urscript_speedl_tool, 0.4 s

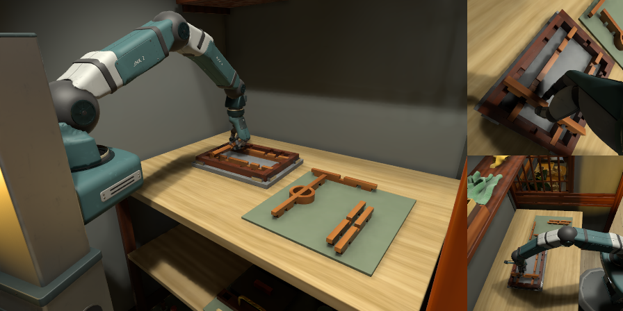R -13 393 1134, -43 80 43, 59 61 -54, 3, tips 16 33 124, 16 58 124, 7 46 62. Base. Camera 452, -1 36 93, 100 3 0

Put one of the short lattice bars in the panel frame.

speedl(in_tool([-0.011, 0.003, 0.003, 0.00, 0.00, 0.00]), a=5)
rq_move(255)
set_thumb([-0.001, 0.006, -0.001])
set_index([0.001, -0.003, -0.002])
set_middle([0.000, 0.000, 0.000])
set_base([0.000, 0.000, 0.000])
